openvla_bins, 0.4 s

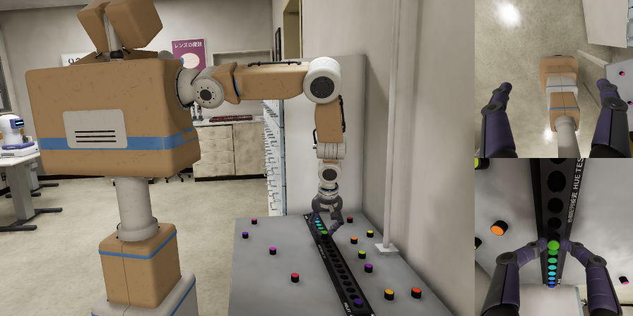R 282 239 1040, 6 88 46, -100 5 4, 15, tips 0 -17 145, 0 15 146. L -266 -100 1371, 6 97 22, 96 1 -29, 126, tips 0 75 146, 0 -74 147. Base. Camera 523, -6 -97 -22

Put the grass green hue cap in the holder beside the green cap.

128 133 128 125 128 128 1 128 128 128 128 128 128 128 128 128 128 128 128 255 128 128 128 128 128 128 128 128 128
